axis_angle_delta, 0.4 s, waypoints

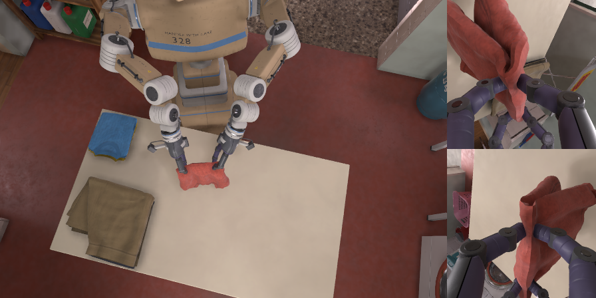R 627 -94 246, 57 10 -82, -82 -1 -57, 2, tips 0 -1 144, 0 18 145. L 627 10 245, 51 -46 -72, 82 1 57, 3, tips 0 1 144, 0 -18 145. Base. Camera 856 5 1263, -27 4 -96, 13 99 0

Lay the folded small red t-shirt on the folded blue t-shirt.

right position: -0.2 -0.6 0.2; rotation: 0.86 -0.40 -0.32 0.3; gripper: 0.0; thumb: 0.0 2.5 -1.8; index: 0.0 -3.9 -2.3
left position: -0.3 -0.6 0.2; rotation: 0.69 -0.50 -0.52 0.4; gripper: 0.0; thumb: 0.0 -2.5 -1.7; index: 0.0 3.9 -2.2
base: -2.5 -7.0 -8.4
